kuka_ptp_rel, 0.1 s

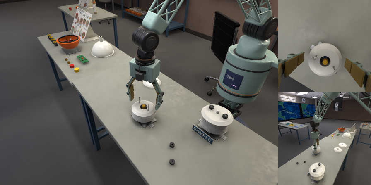R joints 6 45 97 0 38 148, 842 -90 110, 0 0 -100, -43 90 -1, 139. Torso joints 157. Camera 1277 478 729, -46 -64 -61, -81 58 -1

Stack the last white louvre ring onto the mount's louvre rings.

PTP_REL {A1 1.30, A2 -0.77, A3 1.80, A4 0.02, A5 -0.85, A6 -4.91}
GRIP(144.2)
